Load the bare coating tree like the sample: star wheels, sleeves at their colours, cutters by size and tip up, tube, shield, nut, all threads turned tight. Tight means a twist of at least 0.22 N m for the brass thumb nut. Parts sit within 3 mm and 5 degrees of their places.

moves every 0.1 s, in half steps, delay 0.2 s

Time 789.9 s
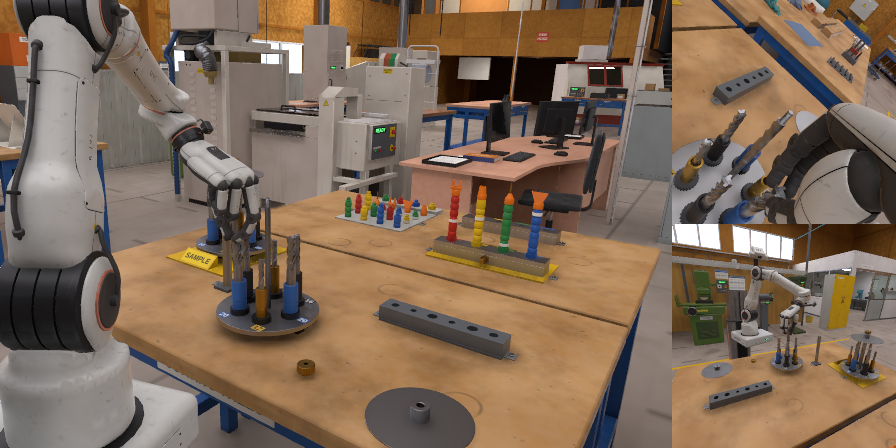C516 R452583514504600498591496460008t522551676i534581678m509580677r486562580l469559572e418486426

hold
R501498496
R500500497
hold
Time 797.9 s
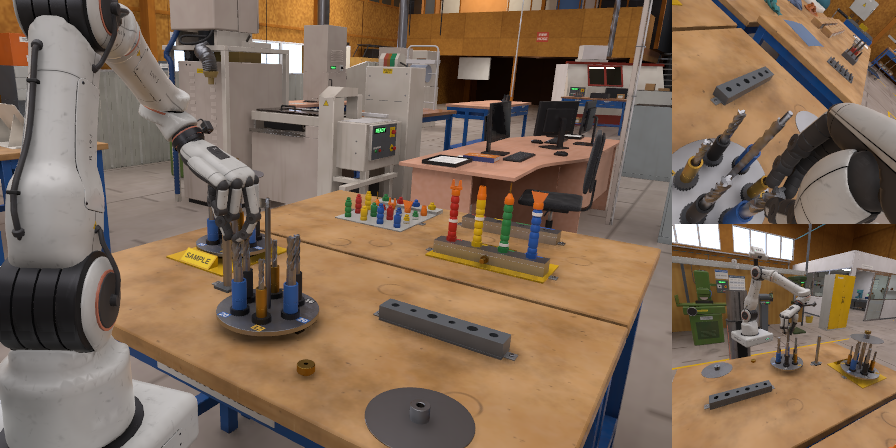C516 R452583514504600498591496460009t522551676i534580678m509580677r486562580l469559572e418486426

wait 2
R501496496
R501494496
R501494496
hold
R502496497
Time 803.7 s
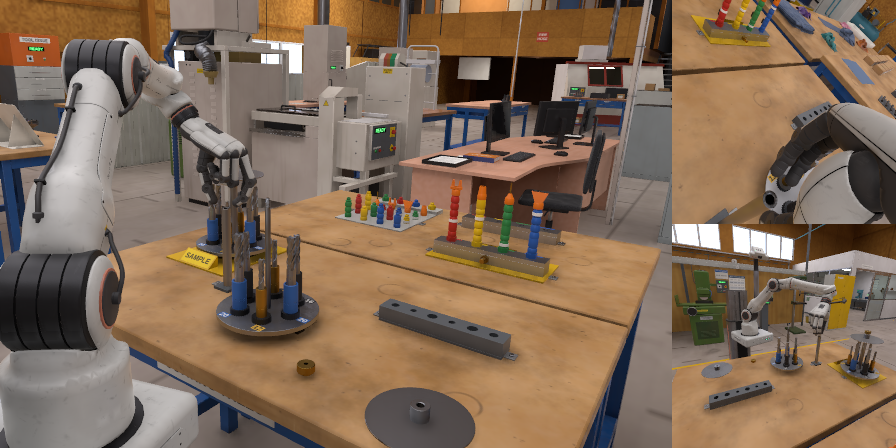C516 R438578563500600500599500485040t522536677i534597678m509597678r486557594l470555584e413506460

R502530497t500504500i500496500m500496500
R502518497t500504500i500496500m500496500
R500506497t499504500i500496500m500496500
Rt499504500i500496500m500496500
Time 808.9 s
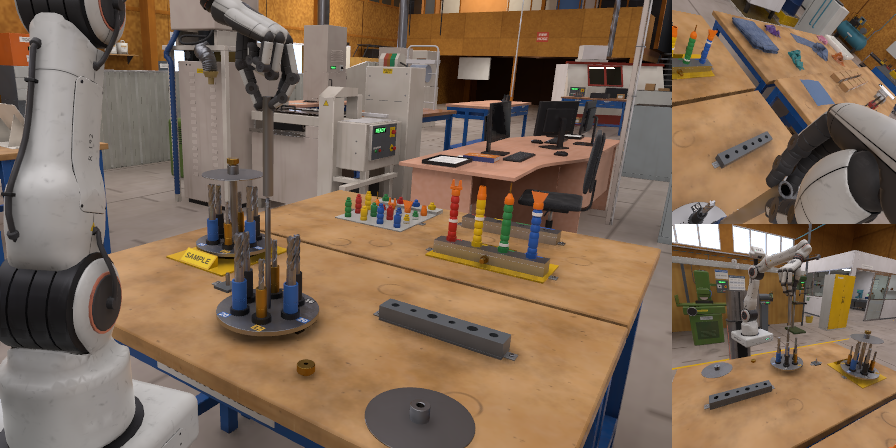C516 R468517520504600500599496485010t521551676i534581678m509583678r485561579l469560572e421485422

R501506498
R502508497
R501508496
R500506497
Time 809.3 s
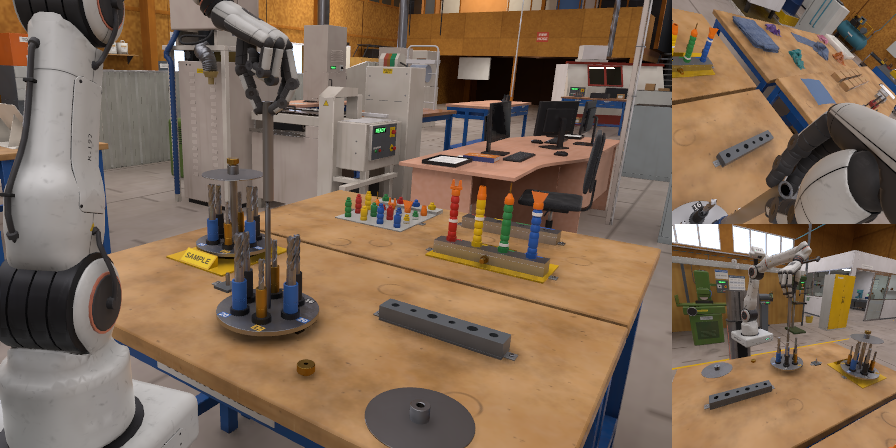C516 R468519521504600500599496485010t521551676i534581678m509583678r485561579l469560572e421484421

R500506497
R500508497
R501508496
R501506496
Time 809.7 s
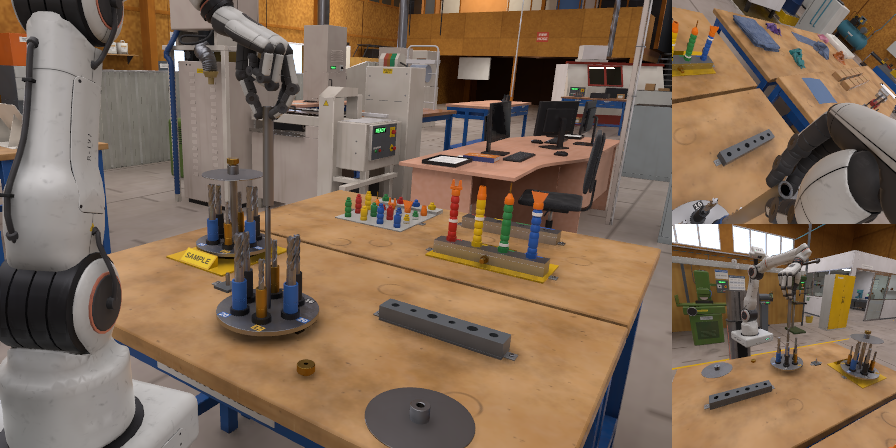C516 R468522521504600500599496484010t521551676i534581678m509583678r485561579l469560572e421484421

R500510497
R500514500
R501496498
R500496497
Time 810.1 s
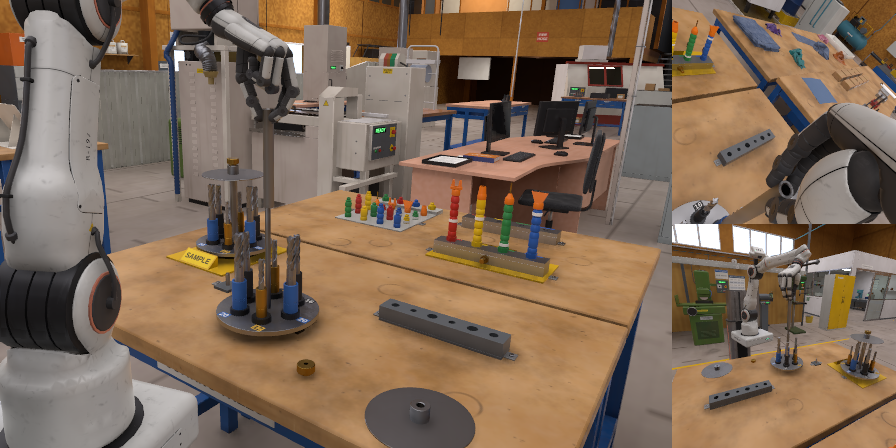C516 R468523520504600500599496484010t521551676i534581678m509583678r485561579l469560572e421484420

hold
hold
hold
hold
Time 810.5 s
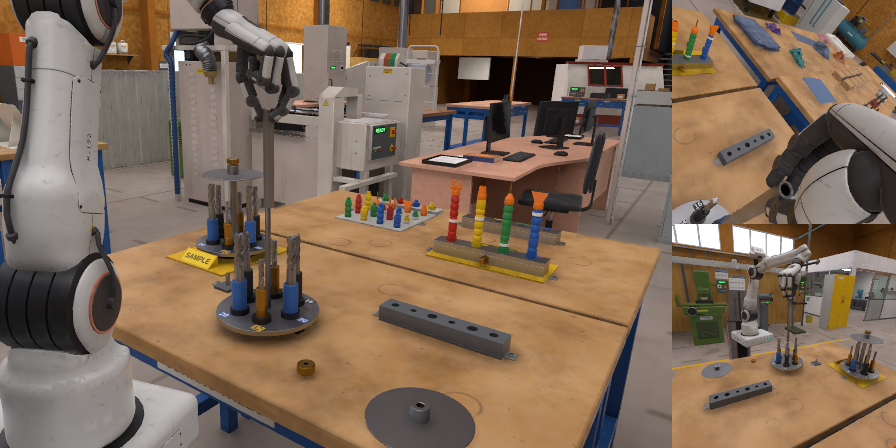C516 R468523520504600500599496484010t521551676i534581678m509583678r485561579l469560572e421484420

R500498497
R497496498498500499500
R496496499
hold
R500498497
R501504496
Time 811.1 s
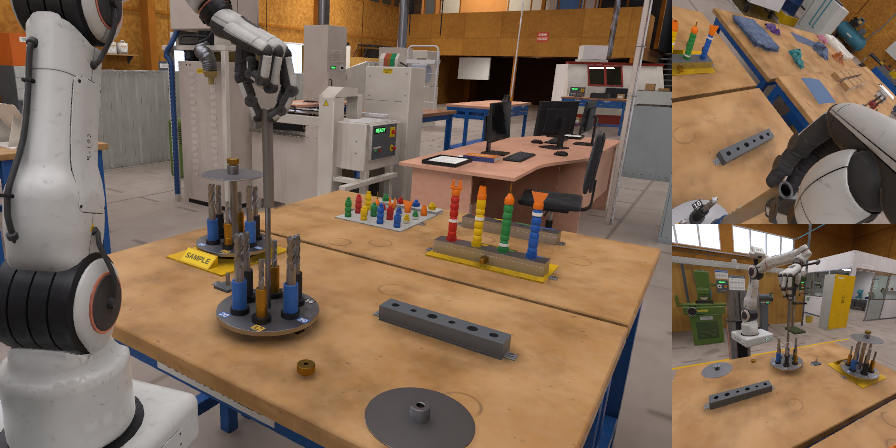C516 R467523520504600499599496484010t521551676i534581678m509583678r485561579l469560572e421484421

R501508496t504520493m499490495r500501500
R500512497
R500516497
R501496498500500500500
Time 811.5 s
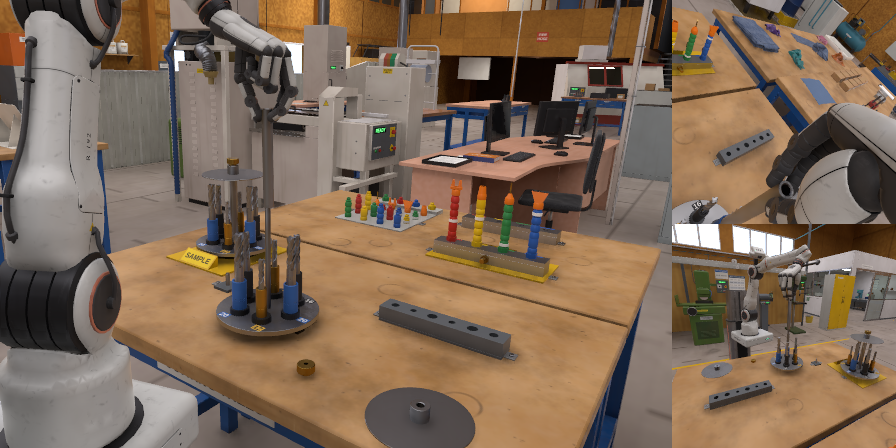C516 R467523520504600499599495485010t521551676i534581678m509583677r485561579l469560572e421484420

hold
hold
R500498497
R500498497
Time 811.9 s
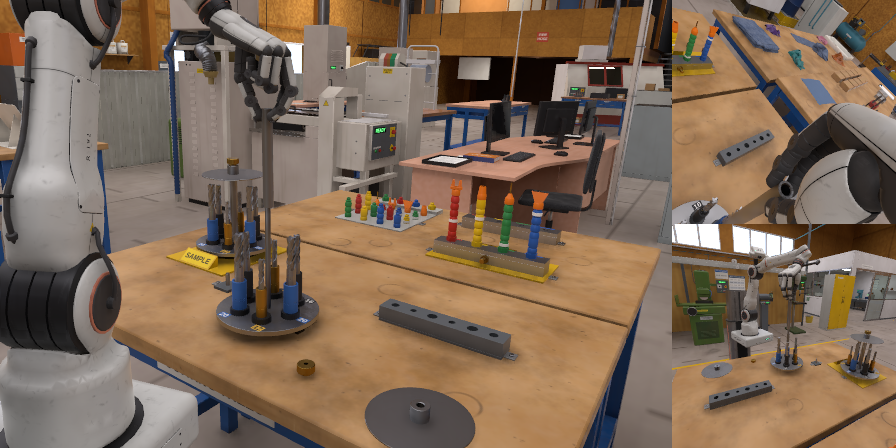C516 R467523520505600499599495485009t522551676i534581678m508582677r486561579l469560572e421484420

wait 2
R498496499500500503500
R497494500
R500496500
R501498498
R502502497
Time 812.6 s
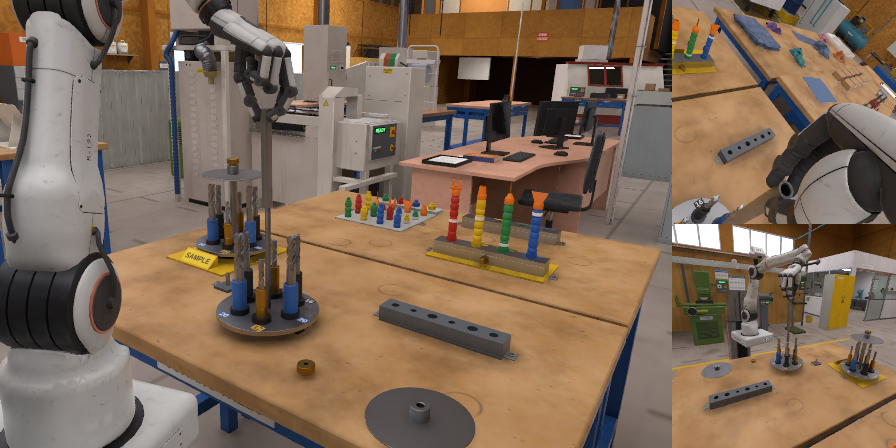C516 R467523521503600499599497485009t522551676i534581678m508582677r486561579l469560572e421484421

R501506496t502520493i497487495m500491497
R500506497
R500506497
R500506497
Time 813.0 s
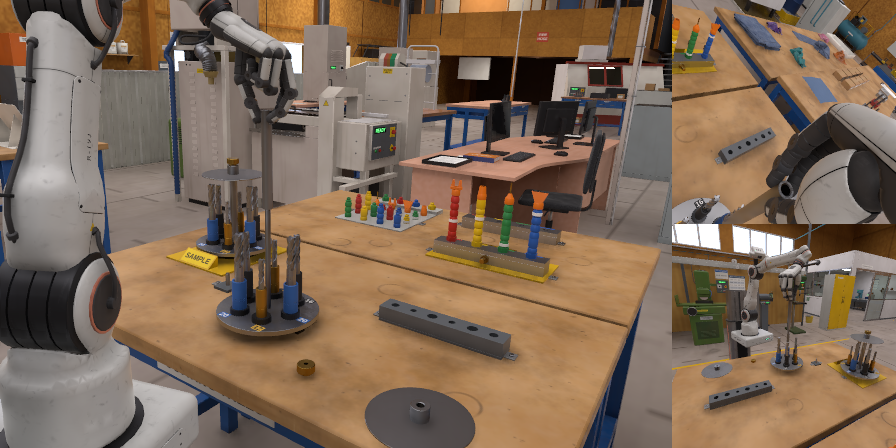C516 R467524521503600499599497485009t522551676i534581678m508582677r486561579l469560572e421484420

R500506497
hold
hold
hold
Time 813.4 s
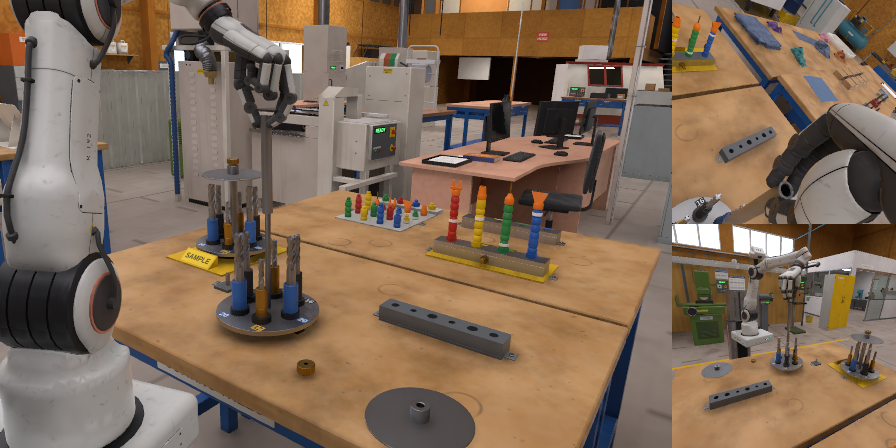C516 R467526521503600499599497485010t521551676i534581678m508582677r486561579l469560572e421484420

hold
R502512497
R502530497
R501552496
R501566496502500501500
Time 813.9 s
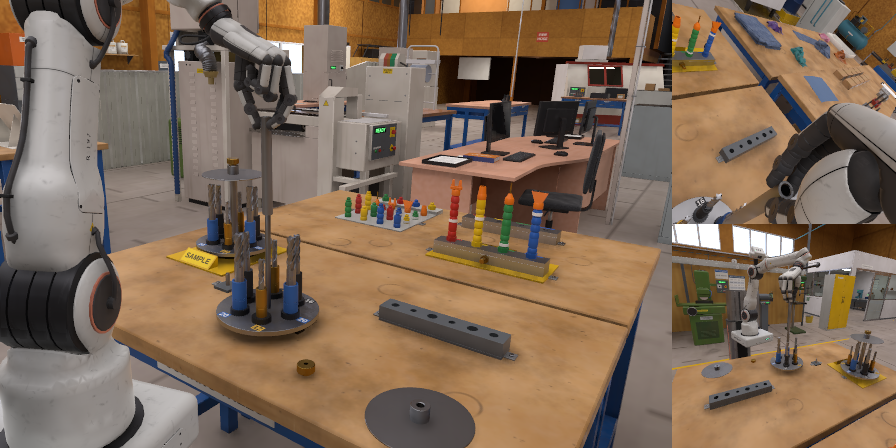C516 R467528521503600499599497485010t521551676i534581678m508582677r486561579l469560572e421484420

R501580496
R500588497
R500592497
R500592497
